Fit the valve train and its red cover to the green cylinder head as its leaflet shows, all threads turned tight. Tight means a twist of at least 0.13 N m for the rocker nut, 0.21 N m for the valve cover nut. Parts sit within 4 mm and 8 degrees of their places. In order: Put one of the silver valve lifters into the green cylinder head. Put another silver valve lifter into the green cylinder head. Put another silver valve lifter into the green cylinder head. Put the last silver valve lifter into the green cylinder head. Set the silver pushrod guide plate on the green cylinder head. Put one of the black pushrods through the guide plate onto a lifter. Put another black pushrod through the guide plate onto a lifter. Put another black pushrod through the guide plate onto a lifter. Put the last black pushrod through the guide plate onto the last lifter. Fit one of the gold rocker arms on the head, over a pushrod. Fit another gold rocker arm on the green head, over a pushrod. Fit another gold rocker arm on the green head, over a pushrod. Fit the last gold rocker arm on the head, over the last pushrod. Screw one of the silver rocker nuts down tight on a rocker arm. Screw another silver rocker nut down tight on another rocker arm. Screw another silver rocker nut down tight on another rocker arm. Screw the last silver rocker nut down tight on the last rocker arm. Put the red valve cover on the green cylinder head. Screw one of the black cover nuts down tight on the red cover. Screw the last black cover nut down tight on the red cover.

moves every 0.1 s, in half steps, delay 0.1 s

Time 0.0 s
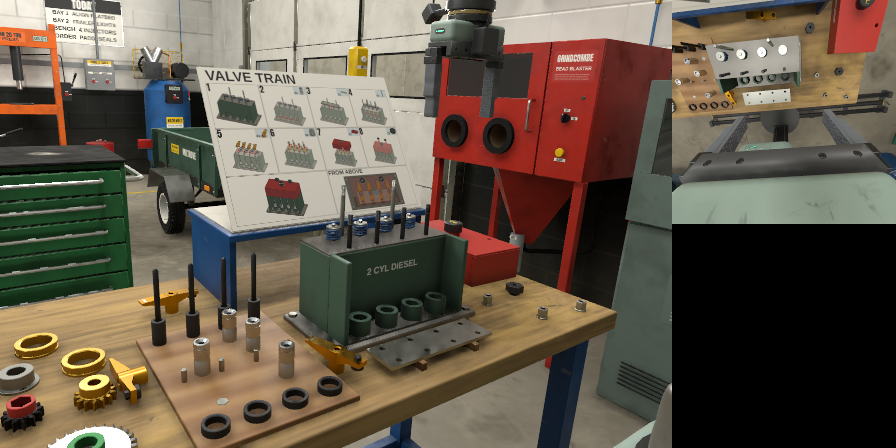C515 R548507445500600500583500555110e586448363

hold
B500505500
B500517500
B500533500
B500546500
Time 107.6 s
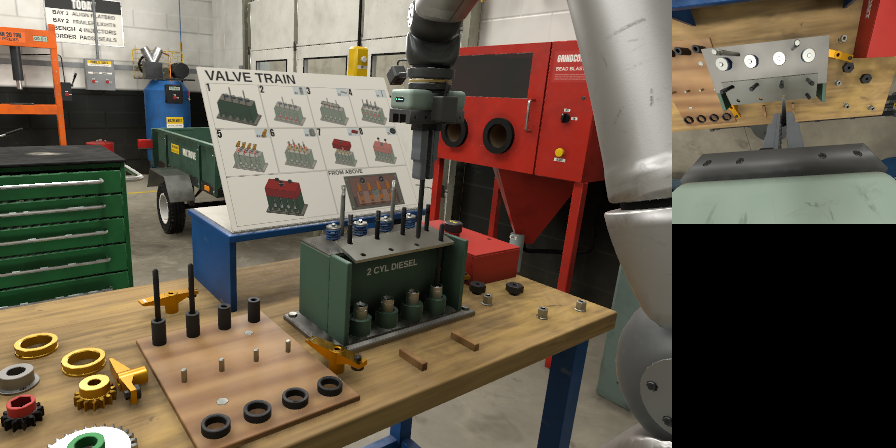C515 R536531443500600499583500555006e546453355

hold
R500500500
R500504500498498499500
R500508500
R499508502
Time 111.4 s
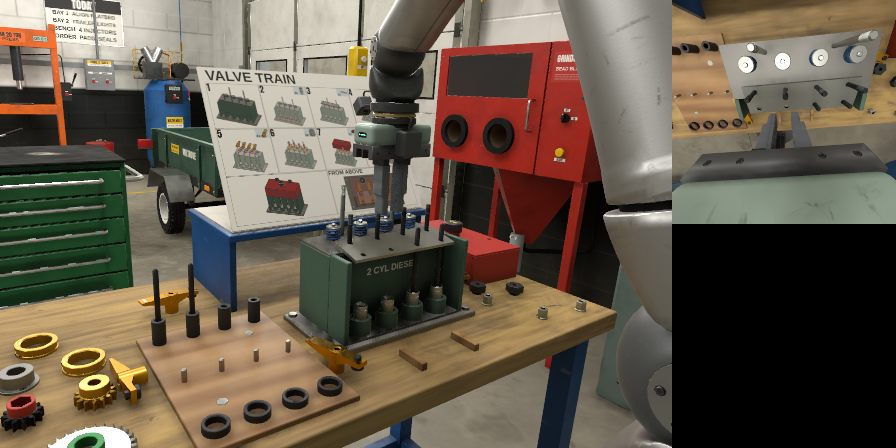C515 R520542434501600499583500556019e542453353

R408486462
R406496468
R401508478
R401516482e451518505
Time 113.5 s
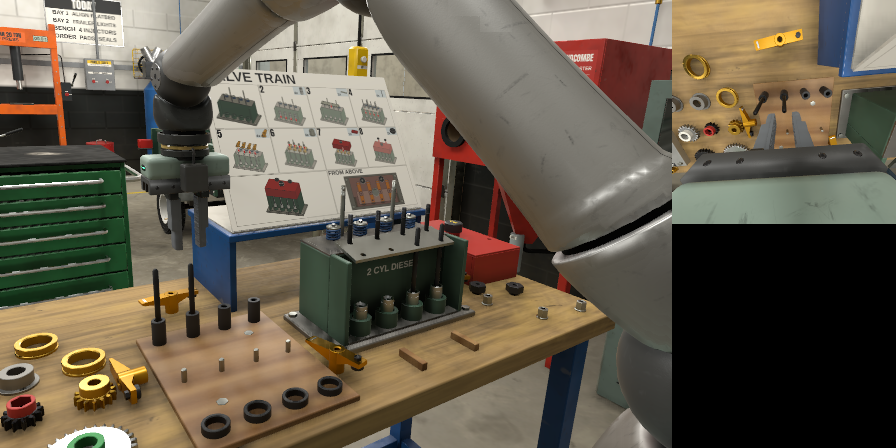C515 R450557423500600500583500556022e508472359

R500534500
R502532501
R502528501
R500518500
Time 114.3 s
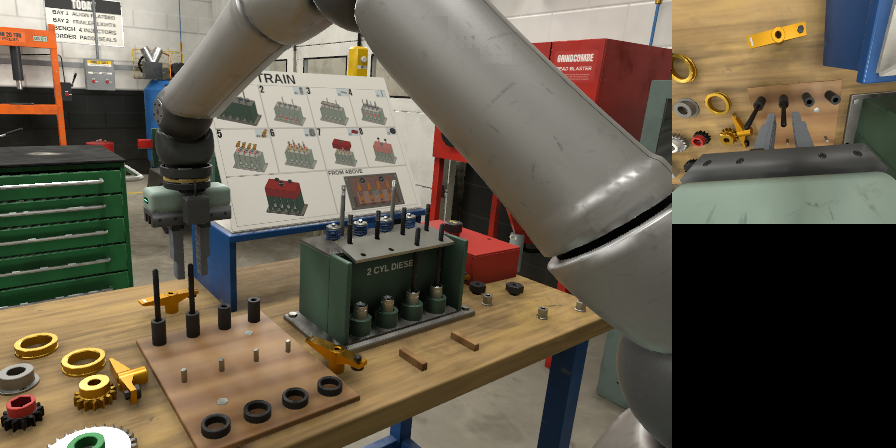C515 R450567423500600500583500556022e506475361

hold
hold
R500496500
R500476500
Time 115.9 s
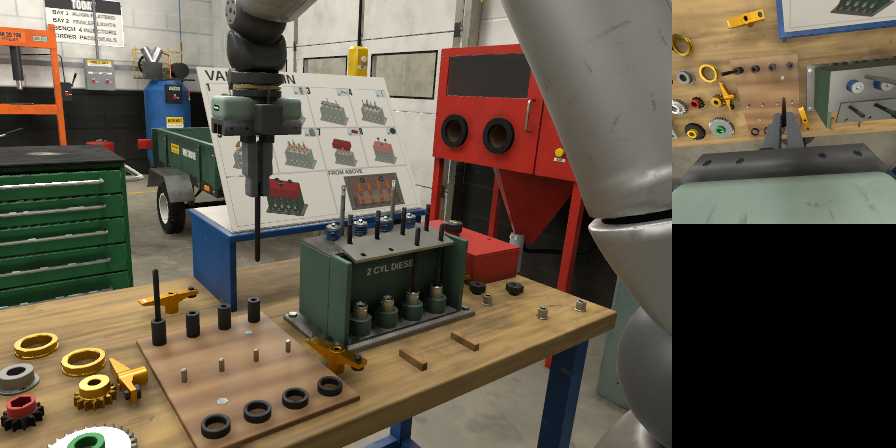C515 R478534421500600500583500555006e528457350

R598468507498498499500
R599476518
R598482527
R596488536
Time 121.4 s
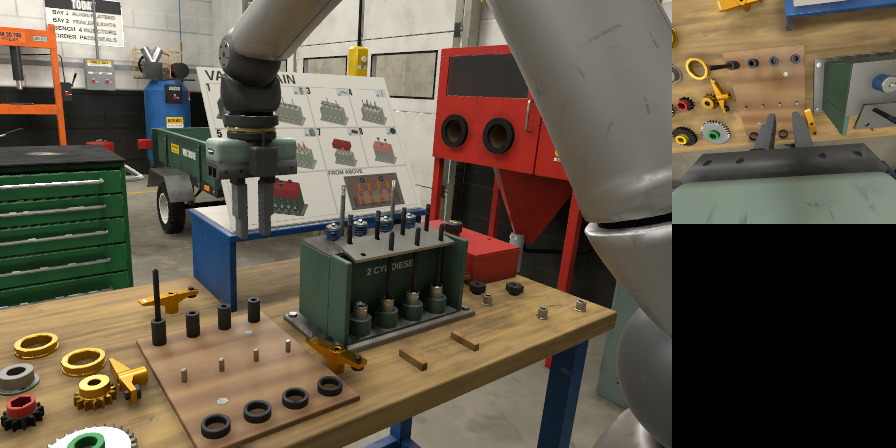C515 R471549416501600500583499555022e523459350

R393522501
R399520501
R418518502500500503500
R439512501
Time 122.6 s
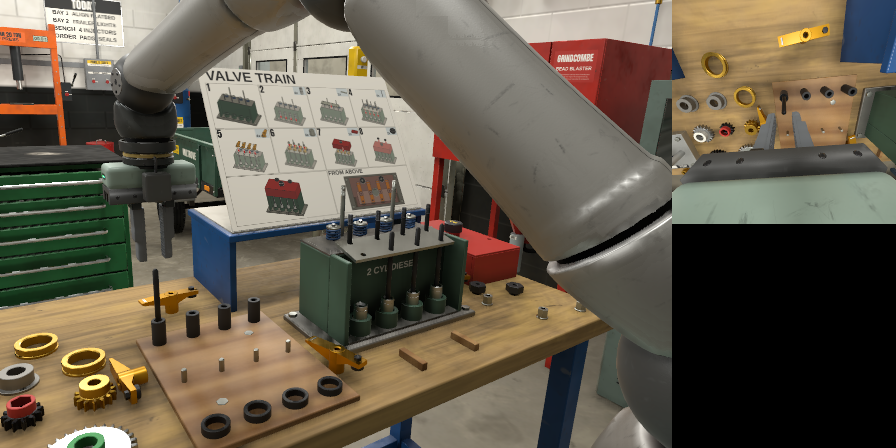C515 R440559416500600500583500555022e503475357

R500532500
R500528500
R500518500
hold
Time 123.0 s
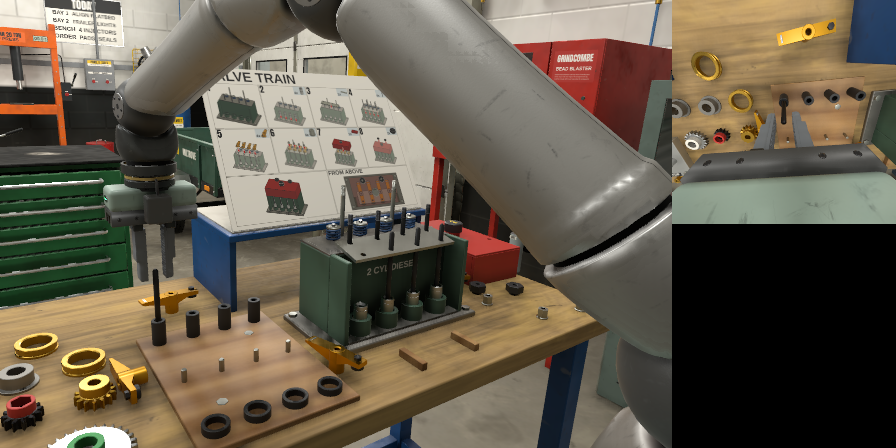C515 R440566416500600500583500555022e502477358

hold
R500498500500500500477
hold
hold
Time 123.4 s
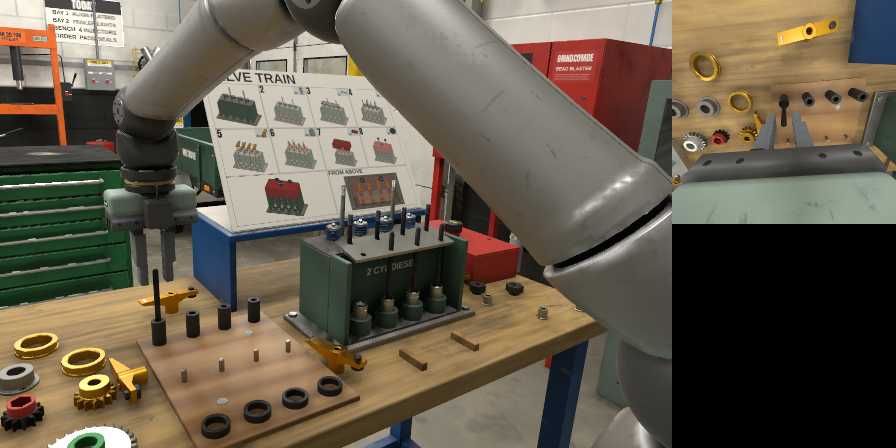C515 R440566416500600500583500555015e502477358

hold
R500496500
R500478500
R500456500
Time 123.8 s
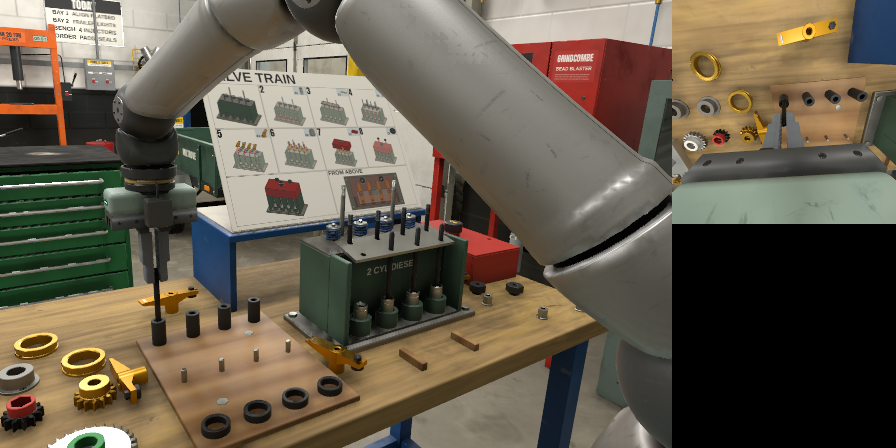C515 R440566416500600500583500555006e502477358

R500442500
R503438500
R504438501
R512440501
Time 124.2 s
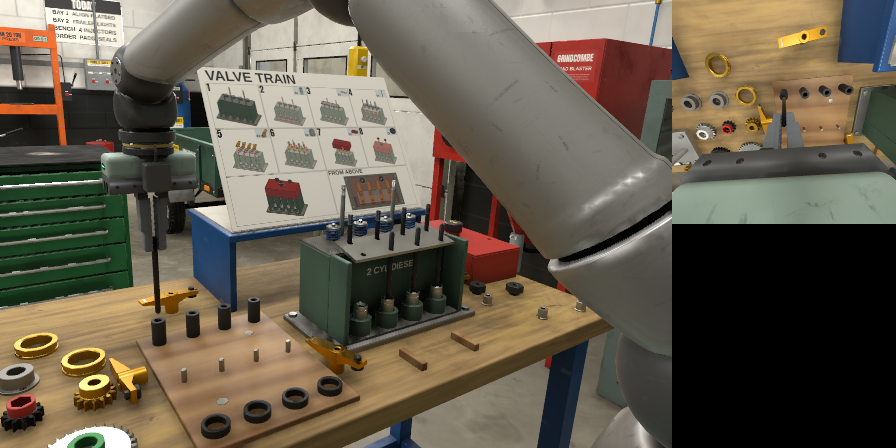C515 R440553416500600500583500555006e504474356

R540448508
R571454512e542460484
R589460515
R593464513
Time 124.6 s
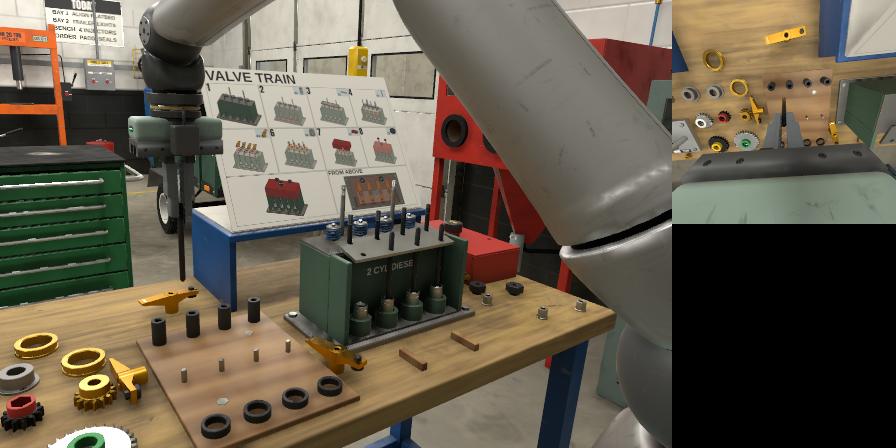C515 R451541418500600500583500555006e511468354

R596468516
R596472516
R598474517
R601476517498500499500
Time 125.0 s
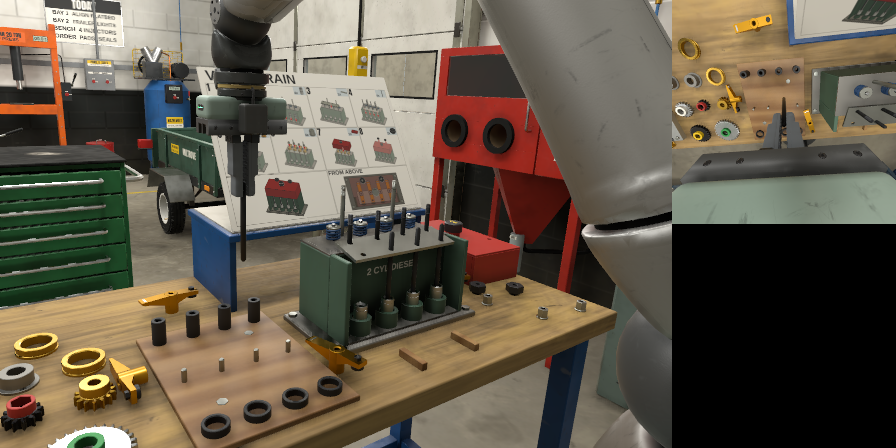C515 R473535422500600500583500555006e524459351

R602480515
R599482515
R599480515
R598480517
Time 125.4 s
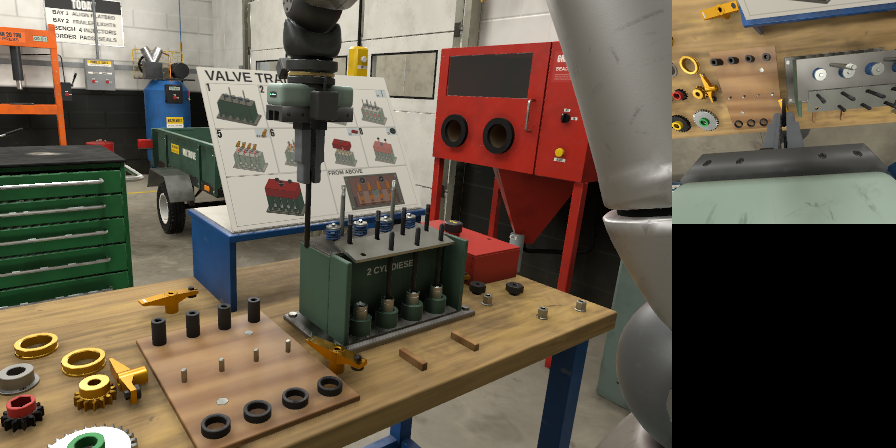C515 R495530425500600499583501555006e536453348

R587484514
R570490511
R540510508500500497500
R513528503
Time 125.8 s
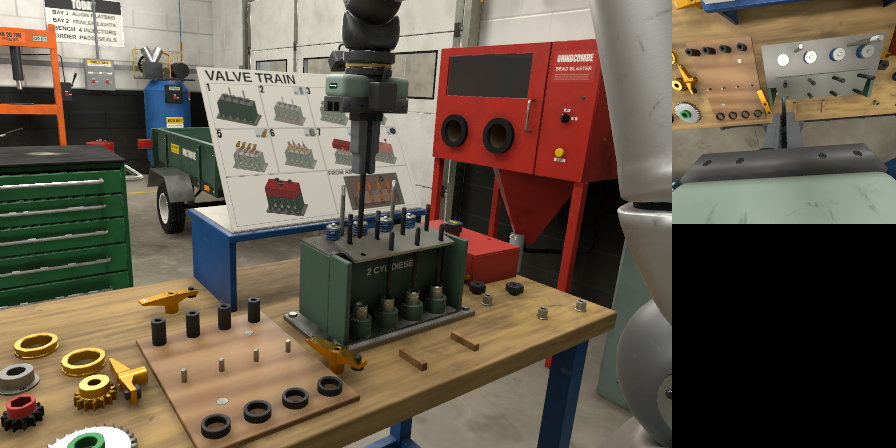C515 R513527428500600499583500555006e544450346

R498522499
R498506499
hold
hold
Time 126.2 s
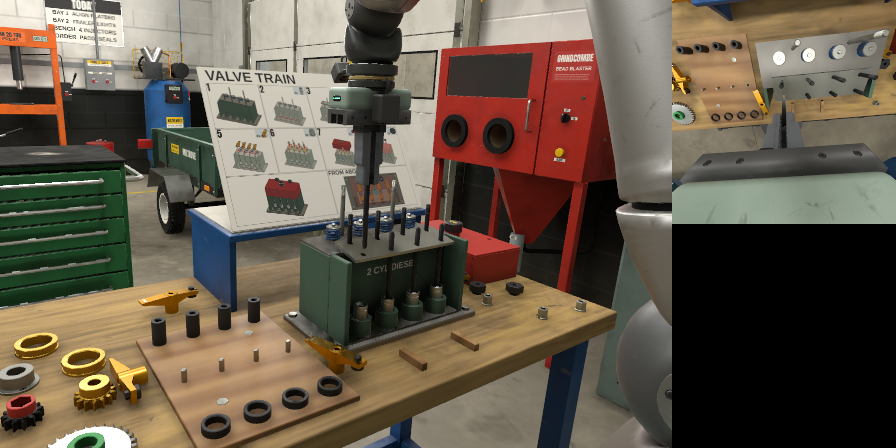C515 R513531428501600499583500555006e544450346

hold
R499504502500498500500
R499508502
R499510502
R498508499
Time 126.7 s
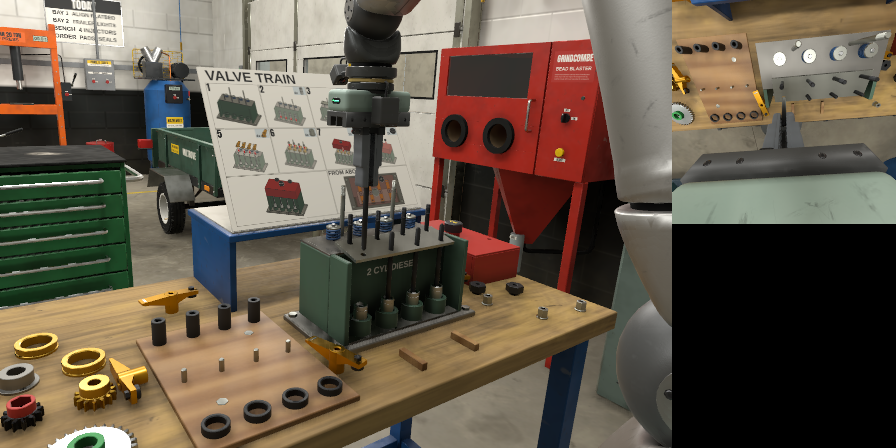C515 R513532428501600499583500556006e544451347

R498508499
R500508500
R502508501
R500506500
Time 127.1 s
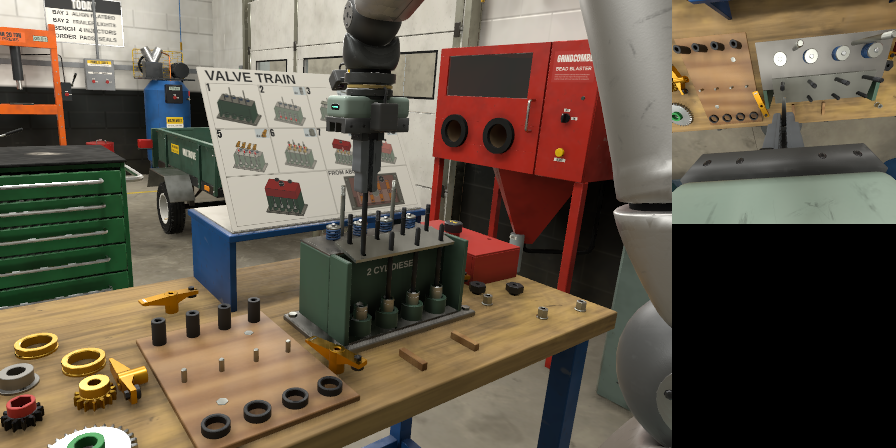C515 R513534428501600499583500556006e543451347

hold
hold
hold
R500518500
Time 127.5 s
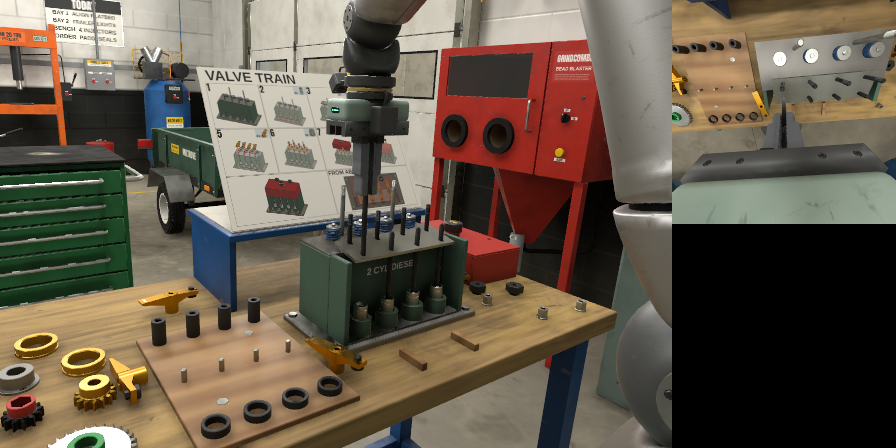C515 R513535428501600499583500556006e543451347

R500536500
R500544500
R500542500
R502542501
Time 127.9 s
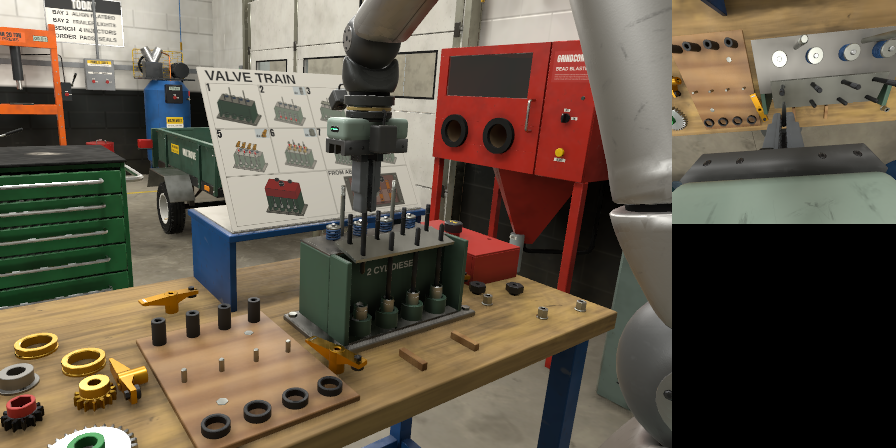C515 R513542428501600499583500556006e542452349

R502542501
R500544500
R500540500
R500530500
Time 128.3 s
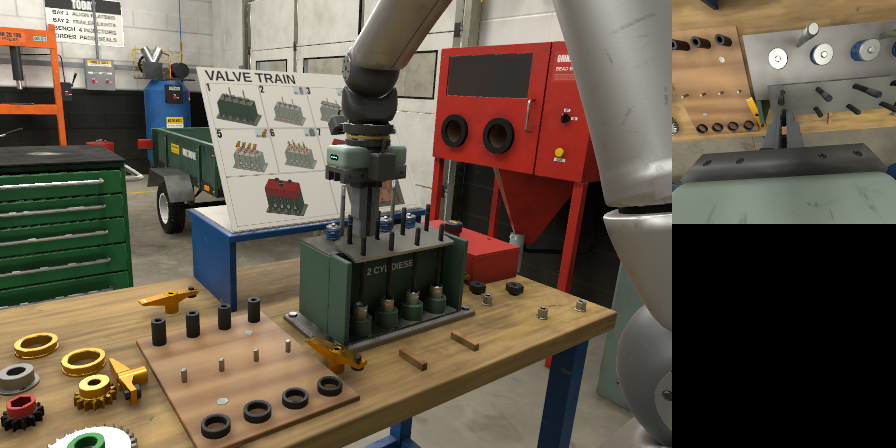C515 R513552428501600499583500556006e540453351

R500520500e489504504
R500512500e492502501
R500506500500500500513e497500500
Re498500499
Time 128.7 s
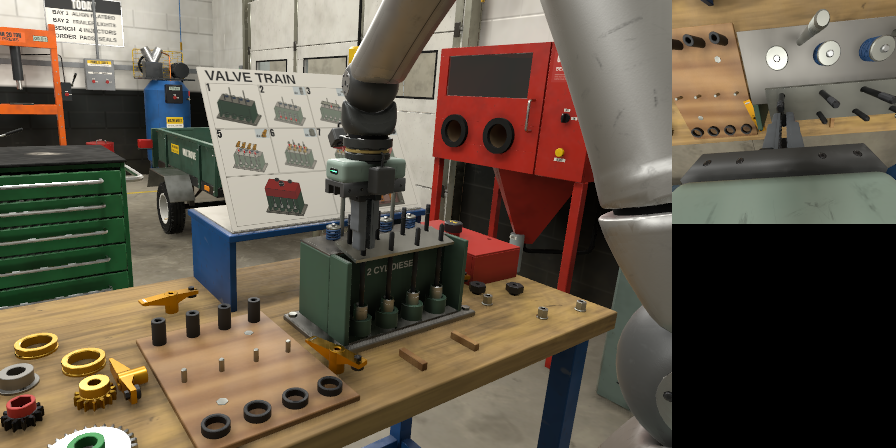C515 R513555428501600499583500556006e538454353

hold
hold
R500496500
R497476500
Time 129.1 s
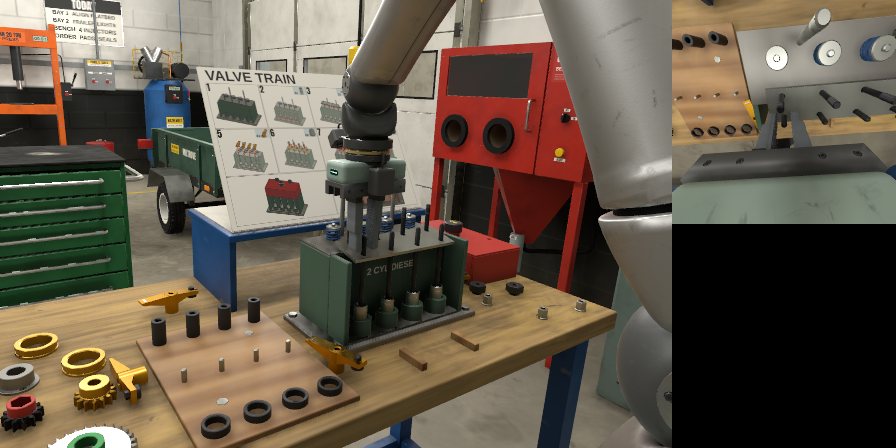C515 R513555428501600499583500556019e537454353

R492458497
R467460487
R440472477
R420488469498500499500
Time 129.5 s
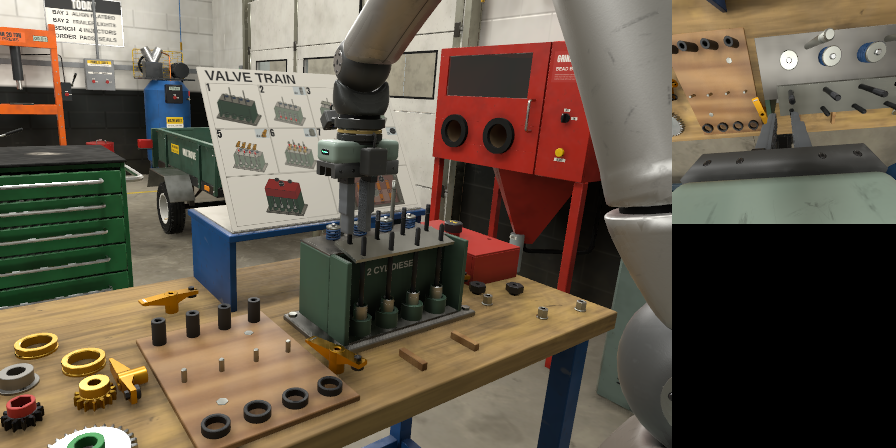C515 R508548426501600499583500556019e539453350

R411500465496500499503
R408516465
R410530464498498499500
R413538466498498499500
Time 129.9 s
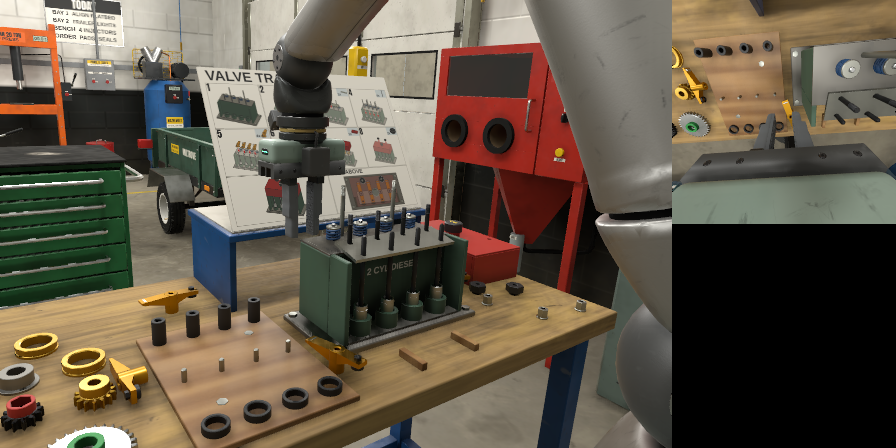C515 R488549418502600497583500556022e532454349

R413544466498500499500
R416544468498500499500
R417546467
R417548467497500500500
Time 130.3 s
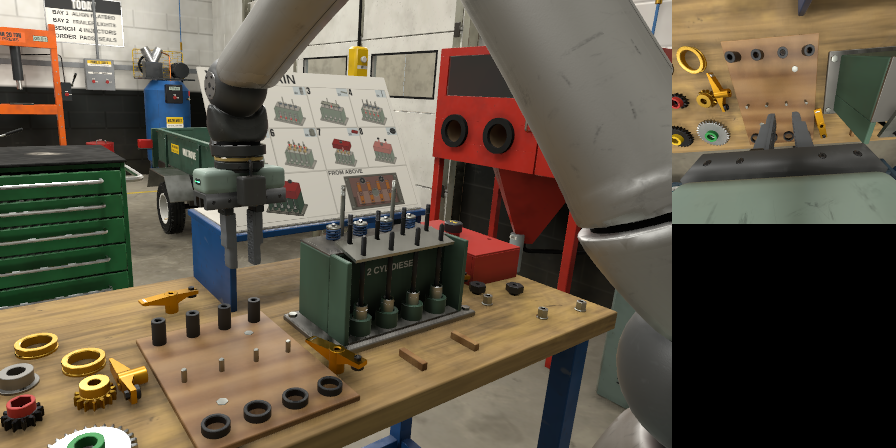C515 R469559411503600496582500557022e521460351

R417548467497500500503e439540501
R417550470498500499500e438542498
R417548467
R419548468498500499500
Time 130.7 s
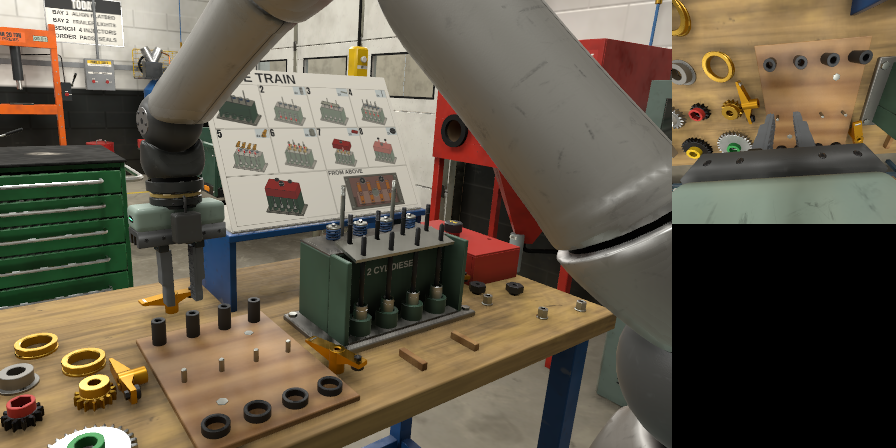C515 R451570404504600494582500557025e508469351

R423546469
R437538474
R453526482499498502500
R474514491
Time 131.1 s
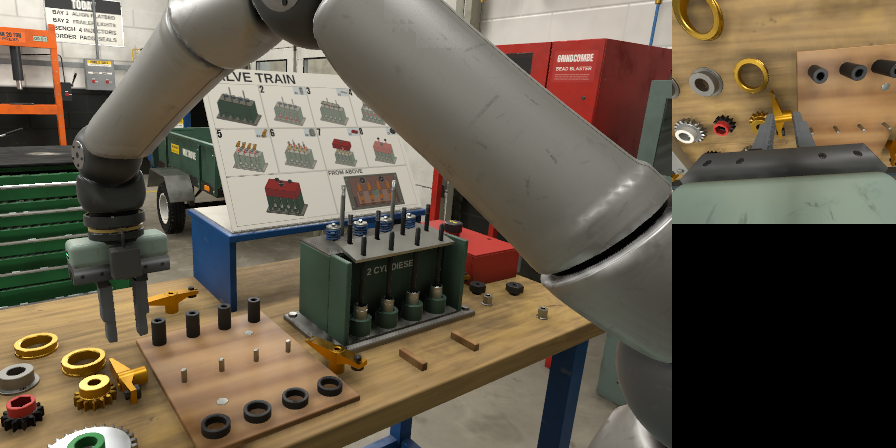C515 R435579397505600493582499557025e497479351

hold
hold
hold
hold
hold
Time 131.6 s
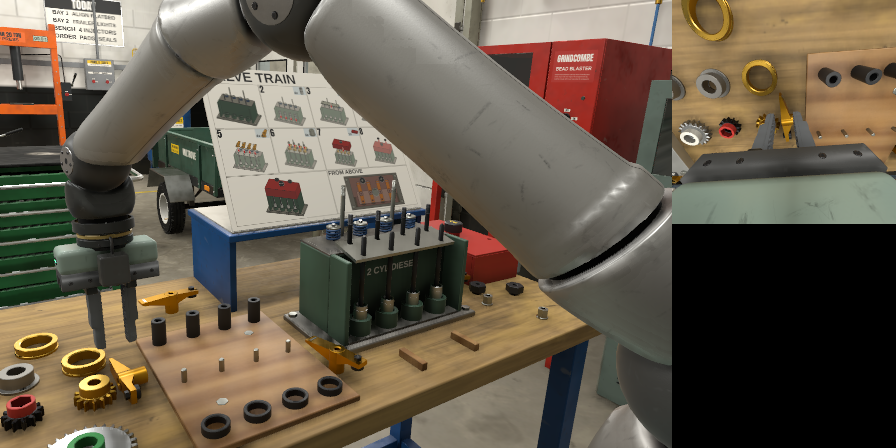C515 R433580397505600493582500557025e495481352

R502516501500498500500
R503530500500494500500
R501536498500494500500
R501534498500496500500
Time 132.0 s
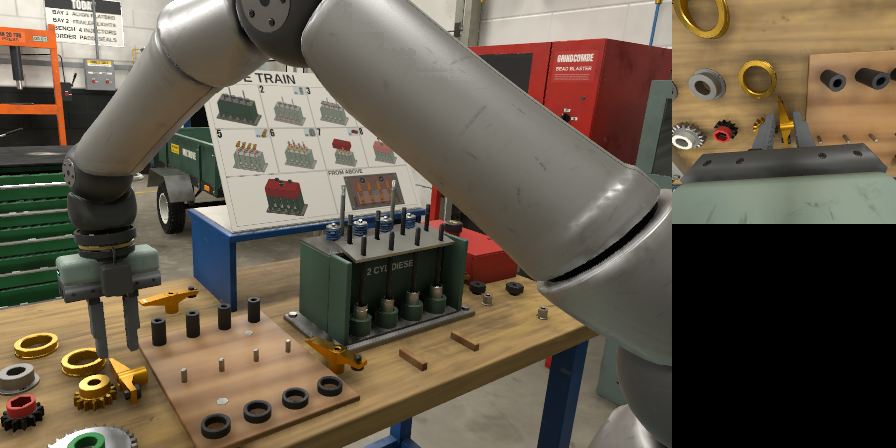C515 R433584397505600493580500560025e494482352

R501532498
R501528498
R500516500
R500506500500500500474
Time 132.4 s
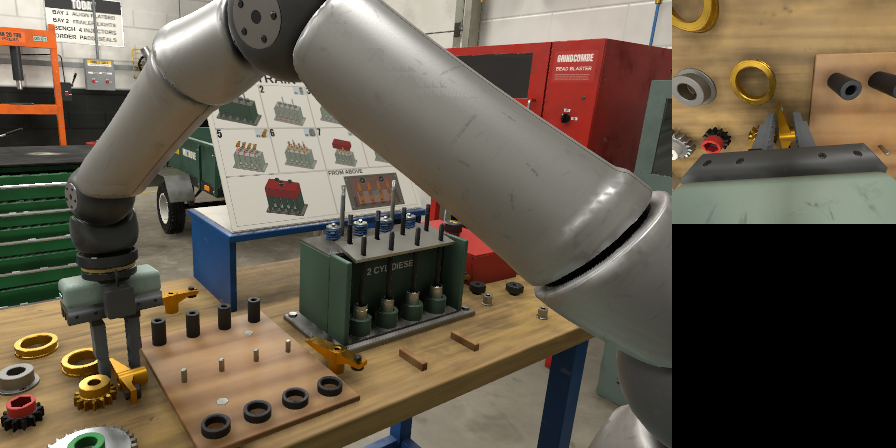C515 R434591396505600493580500561025e492485353

hold
hold
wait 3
R500496500
R503478500
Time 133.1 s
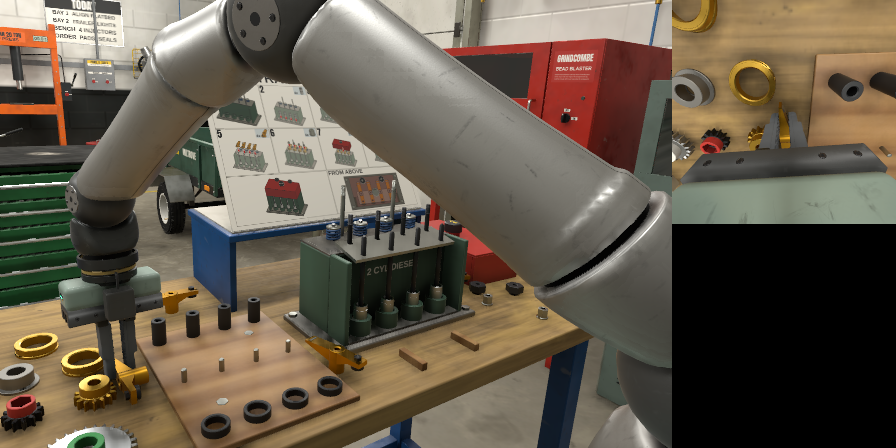C515 R434591396505600493580500561013e492486354

R507458500500504500500
R527450501500524500500
R552452502503548500500
R567454501503560500500
